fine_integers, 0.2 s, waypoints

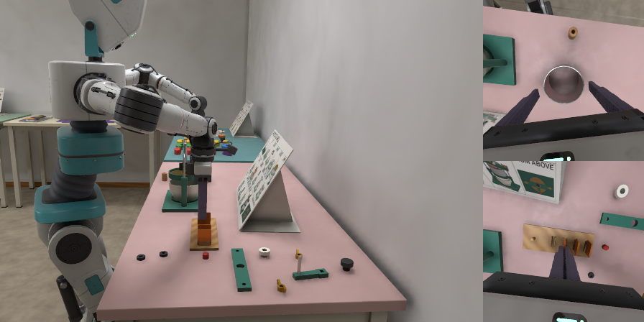R 308 -351 70, 0 0 -100, -35 -93 0, 3. L 496 201 91, 0 0 -100, 10 99 0, 128. Base. Camera -62 -1310 474, 45 87 -23, 89 -45 4
30808,-35097,7026,-30871,5662,2,279,49563,20085,9120,-1619,-31374,11,12761,0,0,0

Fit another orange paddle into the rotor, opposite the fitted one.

30823,-33330,9926,-30894,5660,54,0,49564,20093,9114,-1616,-31391,-8,12761,-3,2,1
